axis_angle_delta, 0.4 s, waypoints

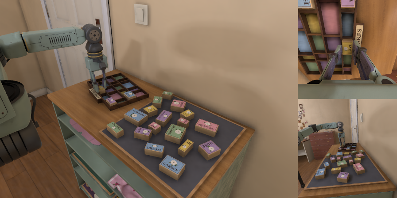R 700 179 50, 0 0 -100, -90 43 0, 29. Base. Camera 107 -429 494, 73 42 -53, 50 -87 0

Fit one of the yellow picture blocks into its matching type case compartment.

position: 0.0 0.0 -0.8; gripper: 4.4
base: 0.0 0.0 0.0
